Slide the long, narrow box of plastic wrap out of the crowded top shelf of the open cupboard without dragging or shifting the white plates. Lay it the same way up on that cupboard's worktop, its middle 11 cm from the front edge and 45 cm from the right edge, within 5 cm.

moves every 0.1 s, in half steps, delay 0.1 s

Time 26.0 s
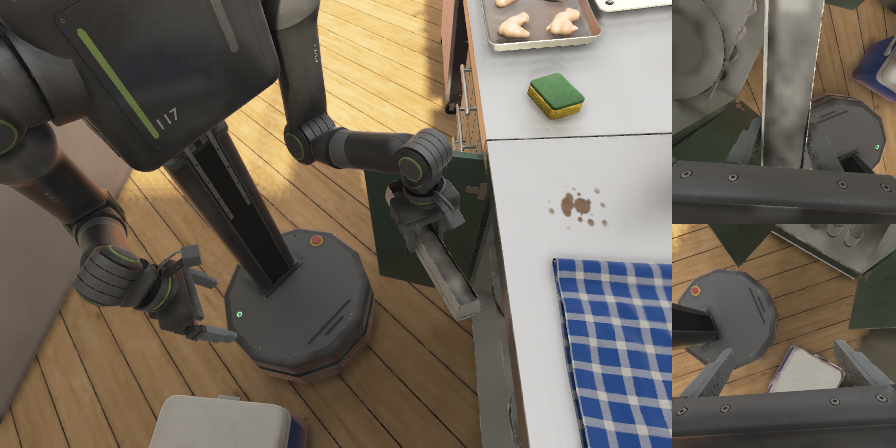C555 R422658311532594513548496412110e358634354 L515669345502599488405498468047e462640396

R499460502e502460501 L499458502e503460500
R499458502e501460498 L499456502e503460500
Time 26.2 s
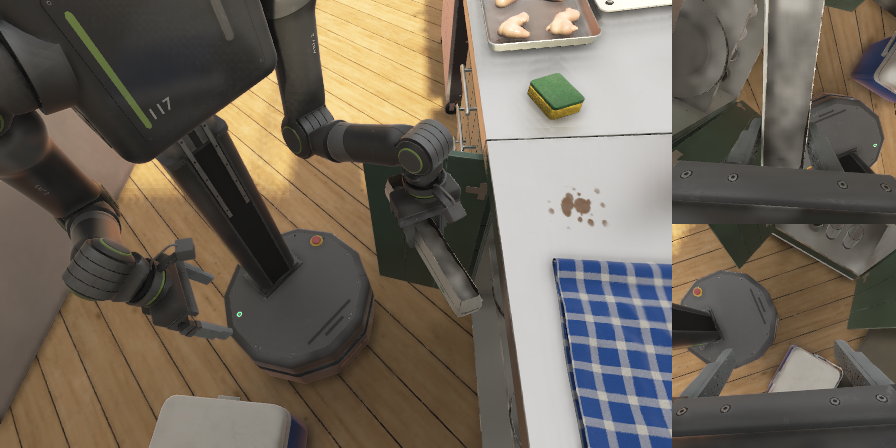C555 R422653311532594513548496412110e358630354 L515664345502599487405497468047e462636396

R499458502e501460498 L499458502e503460500
R499460502e502460501 L499458502e503460500
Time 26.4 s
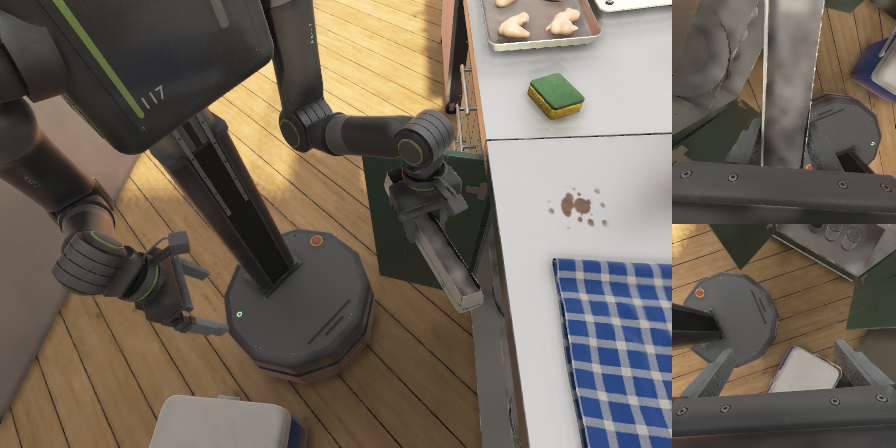C555 R422649311532594513548496412110e358625354 L515660345502599487405497468047e462631396

R499460502e502460501 L499458502e503460500
R499458502e503460500 L499458502e503460500
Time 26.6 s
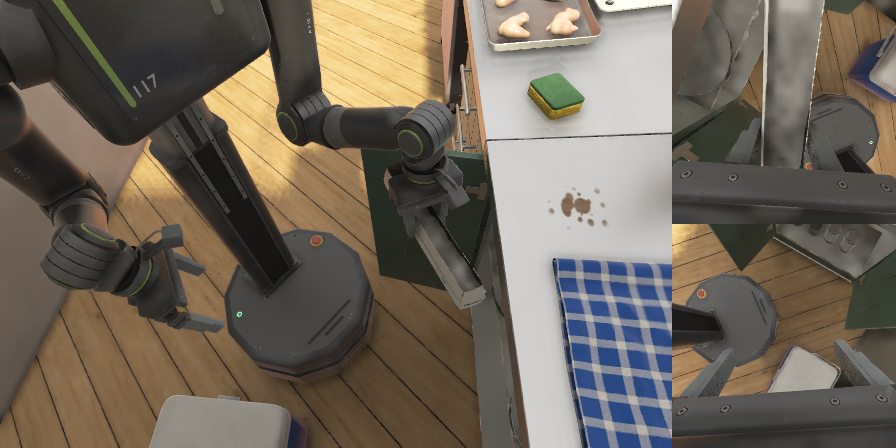C555 R422644311532594513548496412110e358621354 L515656345502599487405497468047e462627397

R499458502e501460498 L499456502e503460500
R499460502e502460501 L499458502e503460500
